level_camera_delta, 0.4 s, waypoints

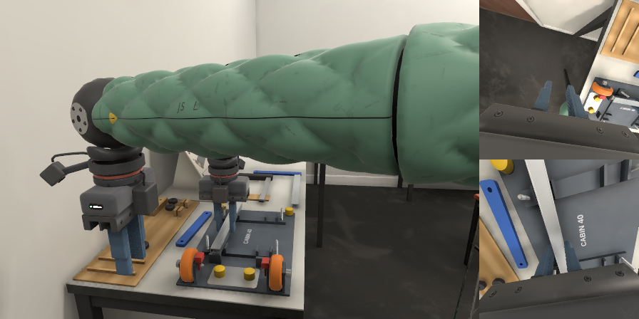R -45 381 714, 0 100 -3, 98 0 -19, 21. L -164 267 413, 0 100 0, 19 0 98, 29. Base. Camera 1218, -1 29 96, 100 3 0

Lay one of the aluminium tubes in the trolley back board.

R501485499500500500479 L501499500 B500500500
